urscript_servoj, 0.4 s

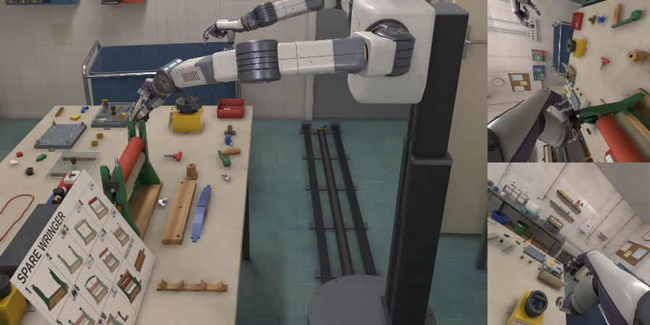R joints 84 89 -93 116 -154 34 -111, 574 -441 333, 49 -4 -87, 87 -8 50, 52, tips 15 13 124, 24 80 125, 7 80 125, -10 40 66, -22 39 59. L joints 94 24 -112 71 -66 17 106, 742 42 268, 70 -2 -72, 3 100 0, 23, tips 15 -27 124, 24 -65 126, 6 -65 125, -10 -42 56, -22 -41 51. Torso joints 781. Base. Camera 348 1574 882, 6 -89 -45, -100 -5 -2
servoj([1.4710, 1.5558, -1.6308, 2.0211, -2.6902, 0.5959, -1.9375]) # right
rq_move(118) # right
set_thumb([0.015, 0.013, 0.124]) # right
set_index([0.024, 0.080, 0.125]) # right
set_middle([0.007, 0.080, 0.125]) # right
set_ring([-0.010, 0.040, 0.066]) # right
set_little([-0.022, 0.039, 0.059]) # right
servoj([1.6365, 0.4240, -1.9573, 1.2340, -1.1493, 0.3023, 1.8431]) # left
rq_move(195) # left
set_thumb([0.015, -0.027, 0.124]) # left
set_index([0.024, -0.065, 0.126]) # left
set_middle([0.006, -0.065, 0.125]) # left
set_ring([-0.010, -0.042, 0.056]) # left
set_little([-0.022, -0.041, 0.051]) # left
set_torso([0.781])
set_base([0.000, 0.000, 0.0000])

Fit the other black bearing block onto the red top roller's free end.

servoj([1.4713, 1.5565, -1.6305, 2.0224, -2.6892, 0.5961, -1.9383]) # right
set_index([0.024, 0.081, 0.125]) # right
set_middle([0.007, 0.081, 0.125]) # right
servoj([1.6579, 0.3308, -1.9586, 1.1162, -1.1362, 0.3254, 1.8885]) # left
rq_move(234) # left
set_thumb([0.016, -0.043, 0.120]) # left
set_index([0.023, -0.056, 0.123]) # left
set_middle([0.006, -0.057, 0.122]) # left
set_ring([-0.011, -0.043, 0.055]) # left
set_little([-0.021, -0.041, 0.051]) # left
set_base([0.000, 0.000, -0.0001])
